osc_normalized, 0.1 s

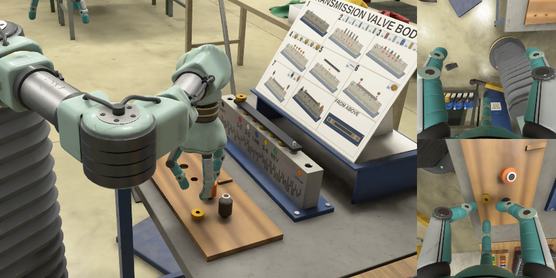R 249 -504 93, 0 0 -100, 42 -91 0, 40, tips 0 -28 146, 24 14 147, -24 14 146. L 438 109 281, 0 0 -100, 0 -100 0, 142, tips 0 82 147, 71 -41 147, -71 -41 147. Base. Camera -411 -1007 644, 71 52 -48, 61 -79 4

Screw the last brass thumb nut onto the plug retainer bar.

[0.003, -0.001, 0.001, 0.001, -0.002, 0.004, 0.44, 0.000, 0.000, 0.000, 0.000, 0.000, 0.000, 0.000, 0.000, 0.000, 0.000, 0.000, 0.000, 0.000, 0.000, 0.000, -1.00, 0.000, 0.000, 0.000, 0.000, 0.000, 0.000, 0.000, 0.000, 0.000, 0.000, 0.000, 0.000]
